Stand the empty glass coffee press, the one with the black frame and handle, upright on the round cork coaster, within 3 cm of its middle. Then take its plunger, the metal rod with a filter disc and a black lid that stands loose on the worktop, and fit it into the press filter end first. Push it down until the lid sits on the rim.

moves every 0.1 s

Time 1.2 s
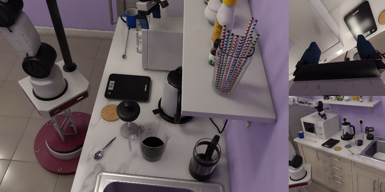C550 R510692517518597483446495416094e351599535

R500500500500500500460
R501498491501505498460
R503495478502512496460
R505493463503520493500
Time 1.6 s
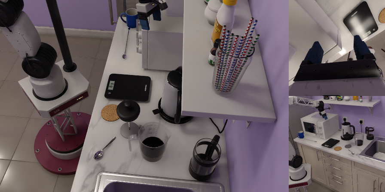C550 R511691511520597483437499422072e352599536

R507492452504526490467
R508493445505530489500
R508496442506531488500
R508500442506531488500
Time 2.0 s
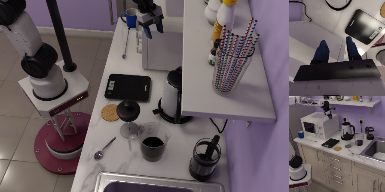C550 R514689488528594481412517456046e354599536

R509503442507531488500
R509506442508531488500
R509509442508530488500
R508510443509530488500
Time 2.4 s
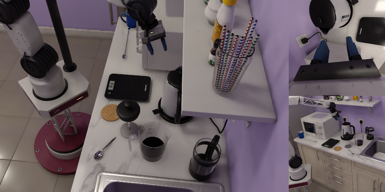C550 R518691464534591478406535499046e361600534

R509511443510530488500
R509510442510530488500
R509510442510530488500
R510509442511529488500
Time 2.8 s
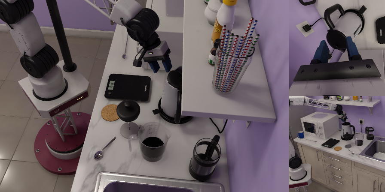C550 R521695440540588476423547543046e371601528

R510508443512529487500
R510509443512529487500
R509510443513528488500
R510512444513528488500
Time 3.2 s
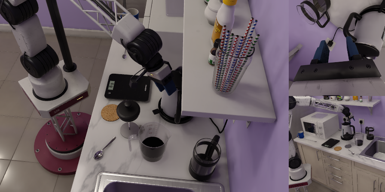C550 R525699417545586475456546577046e382603518

R512513444513528488500
R515516446514528488500
R517519447515527488500
R520521450515527488500
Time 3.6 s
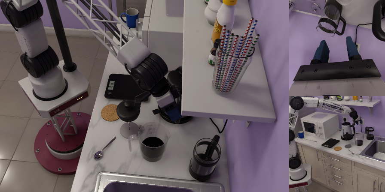C550 R531706394549583473498531595046e394607505

R522523451515527489500
R524524454515526489500
R524525456515526490500
R521521465512522491500
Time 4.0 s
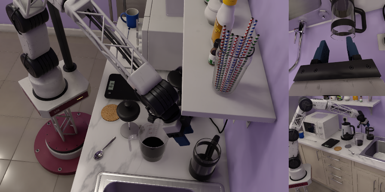C550 R541716375551582472538508592046e407614489

R517516475509516494500
R510508486505509496500
R504504494
hold
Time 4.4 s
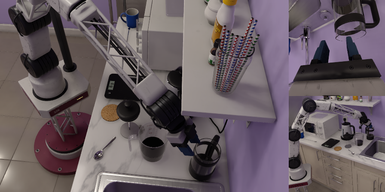C550 R544719370552581472548500588046e413618483

R500500500500500500500
hold
R502500499
R510503495
R519507490
R523513488
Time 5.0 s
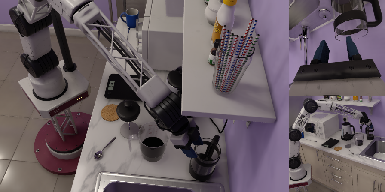C550 R548720368552581472548500588046e416620481

R521517489
R518521491
R514522493
R510520495
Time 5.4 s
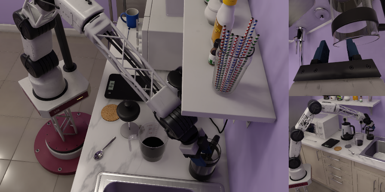C550 R556728364551581472548500588046e424626475

R507516496
R504509498
R502504499
R500499500500500500460
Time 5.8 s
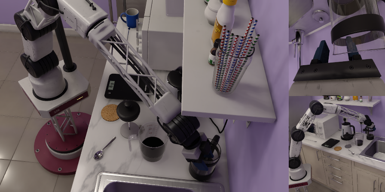C550 R558733363552581472548500588046e426628473

R500500500500500500460
R500500500500500500460
R500500500500500500460
R500500500500500500471
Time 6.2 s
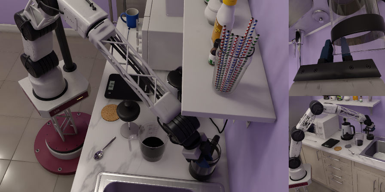C550 R558733363552581472548500588017e426628473

hold
hold
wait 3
R499488500
R497475498
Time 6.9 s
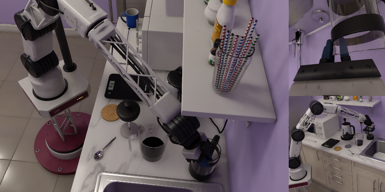C550 R558732363551581472548500588017e426628473

R489465494499501500500
R478465491501502499500
R468465487501503499500
R460466483501503499500
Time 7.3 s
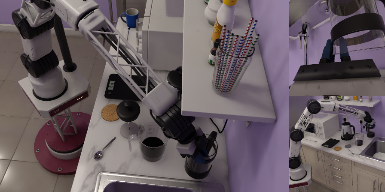C550 R549718359551581470550500587017e419623476

R456469482500504499500
R454470483500504499500
R453471485501504500500
R452472486501504500500
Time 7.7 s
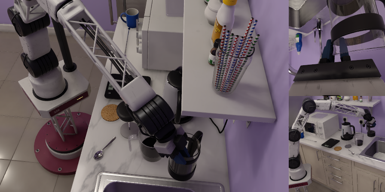C550 R530705352549581468555500584017e407617480

R452474490500505500500
R451474494500505499500
R451474502501505499500
R451476510501505500500
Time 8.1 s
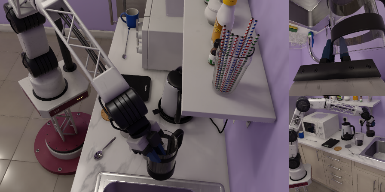C550 R510695350547581465560500580017e395611487

R452478520500505500500
R454483528500505500500
R456486533501505499500
R457488535501505499500
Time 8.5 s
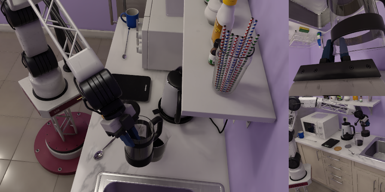C550 R491688360545581461565500576017e381605502

R458490536501505500500
R458491537501505500500
R459492537501505500500
R459492538500505500500
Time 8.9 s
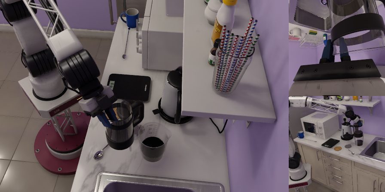C550 R473684375542581458571500571017e368601521

R461494540500505499500
R462496541501505499500
R464500543501505500500e470497545
R467505545501505500500
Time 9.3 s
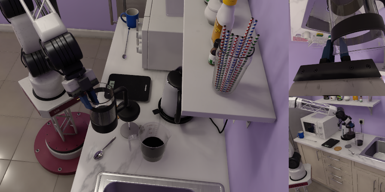C550 R457683392538581455575500566017e355600540

R473512547501504499500
R479518547501504499500
R488525546501504500500
R496531545501503500500
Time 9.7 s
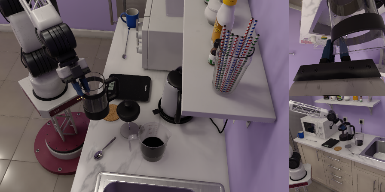C550 R448690411536581453579500561017e343602556

R503536542501503500500
R508538539500503499500
R512541536
R513543533501501500500
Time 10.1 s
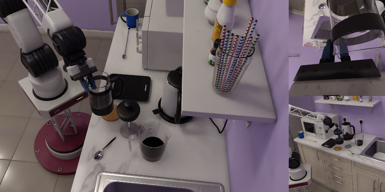C550 R451707428534580451582500557017e337603558

R513543528
R513541522
R509535515
R505524507
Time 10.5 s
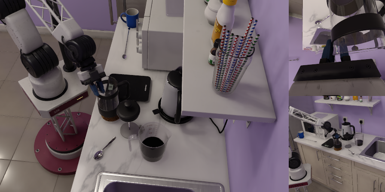C550 R456724437533581451582501557017e339604552

R502512503
R501504501501500499500
hold
hold
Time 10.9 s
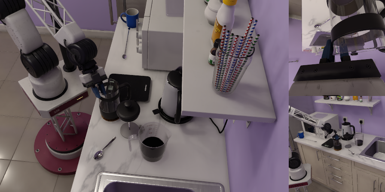C550 R457727438533581452582500557017e341604551

hold
R499503500501500499500
R499508500
R499510500502500499500
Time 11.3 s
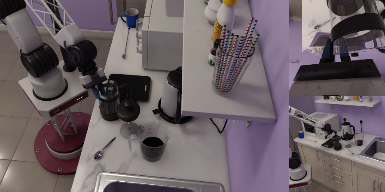C550 R456730437534581452582499557017e342604550

R500509500502500499530
R500505500
hold
R500502501500500500500
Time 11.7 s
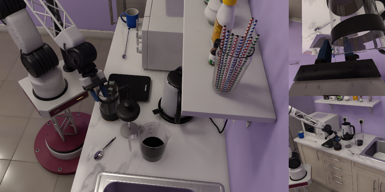C550 R456731437534582453582498557039e343604549

hold
hold
hold
hold
R500487500
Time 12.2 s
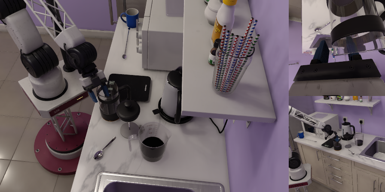C550 R456731438534582453582498557047e343604549

R501475500
R504467498500498500500
R508467497500496501510
R516471493500493502500
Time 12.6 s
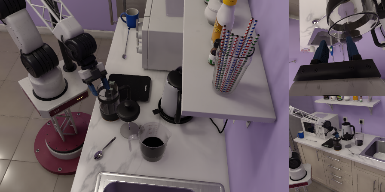C550 R459718437535582455580499560047e339603553

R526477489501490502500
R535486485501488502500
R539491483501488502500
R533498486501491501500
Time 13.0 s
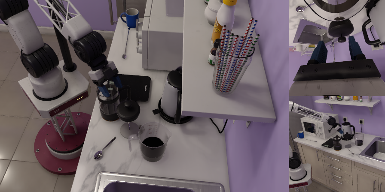C550 R473713430539584462569500572057e347601545

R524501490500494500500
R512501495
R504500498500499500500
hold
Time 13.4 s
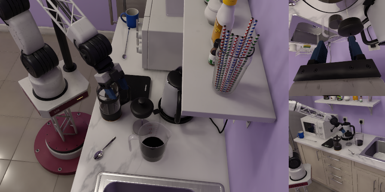C550 R477713429541584464566500575057e353601540

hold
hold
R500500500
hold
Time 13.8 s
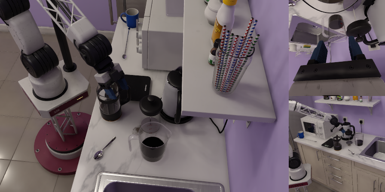C550 R477713429541584464567500575057e353601540

R502500500
R509500503500501500500
R519500506500502500500
R530500509500503500500
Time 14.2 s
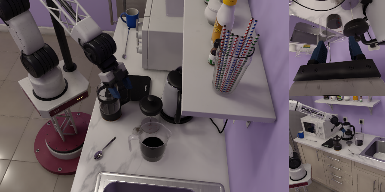C550 R483713430540584463568500573057e354601538

R537500512499504500500
R539499512499504499500
R536500511500504499500
R528499508
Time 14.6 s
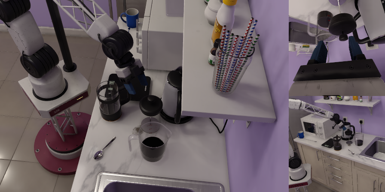C550 R498713435538583460572500569057e361601533

R519500506500502500500
R510500503
hold
R500500500
hold
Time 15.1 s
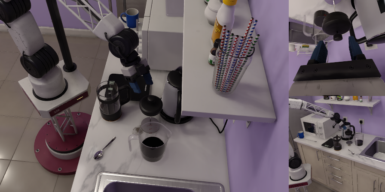C550 R502713436538583459573500568057e364601531

hold
R508505492500502500500
R516511483500505500500
R519519480500506500500
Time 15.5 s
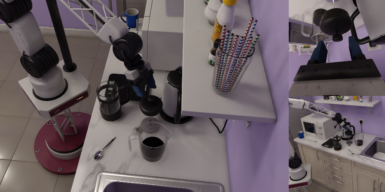C550 R506716431536583458576500565057e369602528

R517522482500505500500
R513522485500503500500
R509518489
R504511494
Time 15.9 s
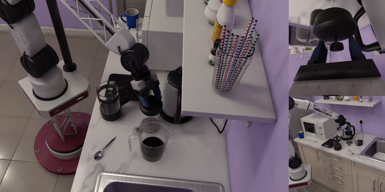C550 R511724426534584457578500562057e379604521

hold
hold
R500499500500500500460
R500500500500500500460
R500500500500500500460
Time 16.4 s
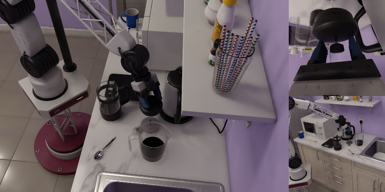C550 R511724425534583457578500562050e380604521

hold
R500499500500500500460
R500500500500500500469
hold
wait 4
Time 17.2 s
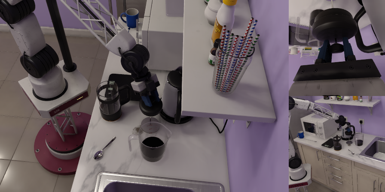C550 R511724426534583457578500562031e380604521

R494494500
R487488499
R477483499
R470481499500499500500
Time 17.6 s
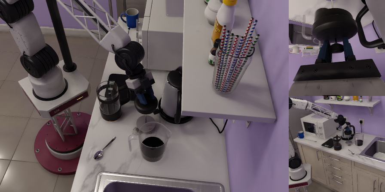C550 R504720425534583457578500562031e375603524

R470471500500498500500
R475460500500497500500
R480450502500497500500
R485446503500496500500
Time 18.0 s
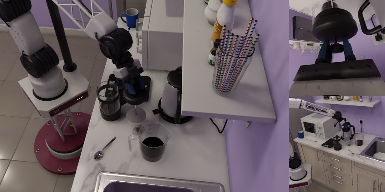C550 R494702426537583458576500566031e362601532

R488443505500495500500
R488445507500495500500
R484446512500495500500
R480450516500495500500
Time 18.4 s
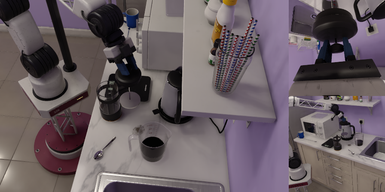C550 R488679430539583461570500571031e350600541

R474459519500495500500
R468469520500496500500
R464482522500496500500
R463495522500497500500
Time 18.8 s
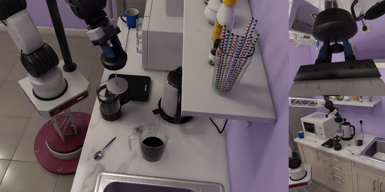C550 R474669439542583464566500575031e336601553

R467508518
R474516514500499501500
R485521508
R493520504
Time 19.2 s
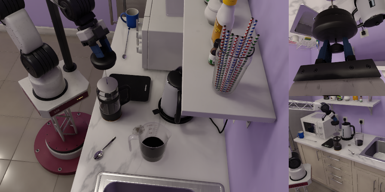C550 R465675444542583464565500576031e327604561

R498514501
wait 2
R500499500
hold
R500502500
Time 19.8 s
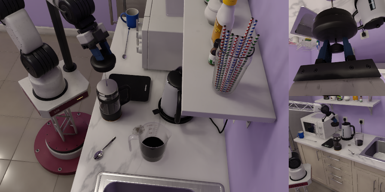C550 R465678444542584464565500576031e328604561

R501507500
R501512500
R500516500
R499523500
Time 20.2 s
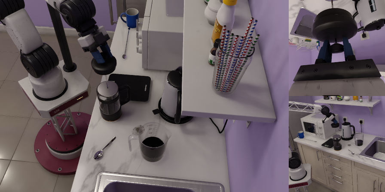C550 R465682444542583464565500576031e328604561

R500534500
R500542500
R500544500
R500544500
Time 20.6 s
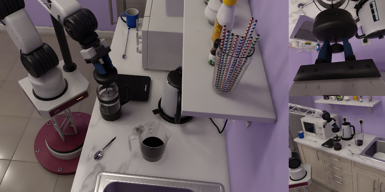C550 R465698444542583464565500576031e332604557

R500542500e514496488
R499536500e513496489
R499526500
R500519500
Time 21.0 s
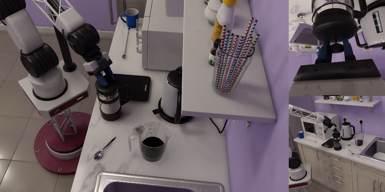C550 R465713443542583464565500576031e337603553

R500517501
R500513501
hold
hold
R500503500500500500529
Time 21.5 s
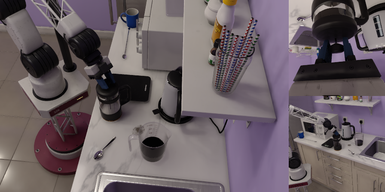C550 R465718444542583464565500576031e339603552

hold
hold
hold
hold
